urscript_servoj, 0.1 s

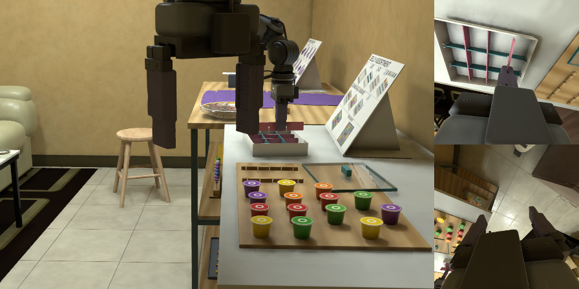R joints 82 25 -107 65 -69 2 131, 578 -213 278, 0 0 -100, 0 -100 0, 94. L joints -41 -4 69 87 -61 -48 49, -79 522 83, 0 0 -100, 85 -53 -1, 1. Torso joints 679. Base. Camera 1000 -517 389, -78 58 -24, 60 80 1
servoj([1.4286, 0.4289, -1.8651, 1.1261, -1.1969, 0.0323, 2.2935]) # right
rq_move(0) # right
servoj([-0.7075, -0.0673, 1.2024, 1.5248, -1.0731, -0.8441, 0.8471]) # left
rq_move(252) # left
set_torso([0.679])
set_base([0.000, 0.000, 0.0000])

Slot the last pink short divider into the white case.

servoj([-0.7061, -0.0670, 1.1961, 1.5134, -1.0565, -0.8378, 0.8328]) # left
rq_move(255) # left
set_base([0.000, 0.000, 0.0003])
